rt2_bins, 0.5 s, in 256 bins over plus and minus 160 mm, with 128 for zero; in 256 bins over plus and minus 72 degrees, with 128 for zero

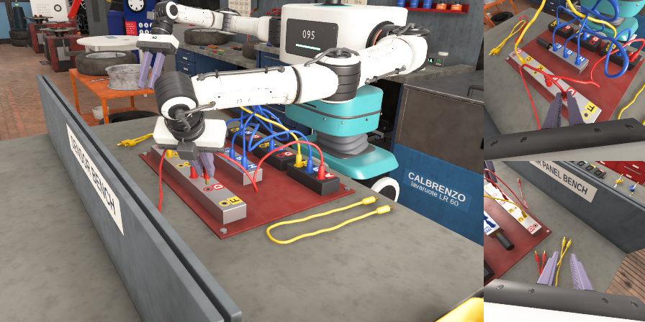R 479 -383 1053, 46 32 -83, 57 -82 0, 30. L 541 138 977, -42 -45 -79, -74 67 0, 13. Base. Camera 890 836 1342, -49 -77 -41, -85 53 1

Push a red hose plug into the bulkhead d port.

0 128 128 128 128 128 128 195 126 126 122 127 128 128 255 128 128 128
